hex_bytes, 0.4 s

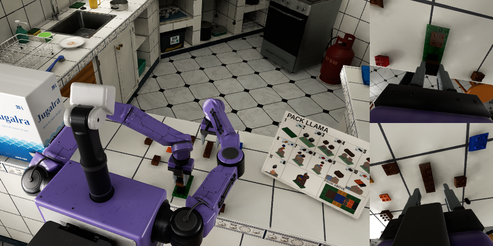R 135 1013 1055, 0 100 0, 96 0 -27, 58. L -2 1008 825, -1 100 0, 96 1 -27, 30. Base. Camera 1084, 1 65 76, 100 -2 0

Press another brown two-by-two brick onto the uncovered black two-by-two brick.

80080080080080080060F8057FE80B800800800FFF800800800
